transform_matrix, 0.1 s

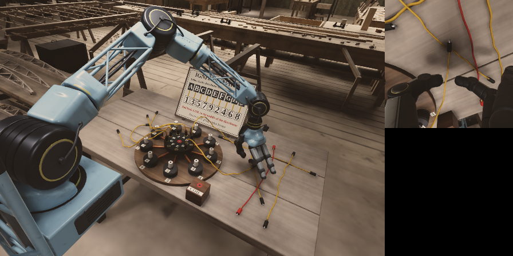R 691 -357 939, -3 -6 -100, -51 -86 7, 24, tips 0 -25 158, 30 123 158, 0 22 160, -30 125 157. Base. Camera -123 -454 1621, 75 35 -56, 46 -88 6
matrix: 0.859 -0.511 -0.034 0.691 -0.512 -0.857 -0.057 -0.357 0.000 0.067 -0.998 0.939; gripper: 0.024; thumb: 0.000 -0.025 0.158; index: 0.030 0.123 0.158; middle: 0.000 0.022 0.160; ring: -0.030 0.125 0.157
base: 0.000 0.000 0.000

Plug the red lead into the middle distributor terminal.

matrix: 0.861 -0.508 -0.029 0.691 -0.509 -0.858 -0.064 -0.359 0.008 0.069 -0.998 0.933; index: 0.030 0.125 0.157
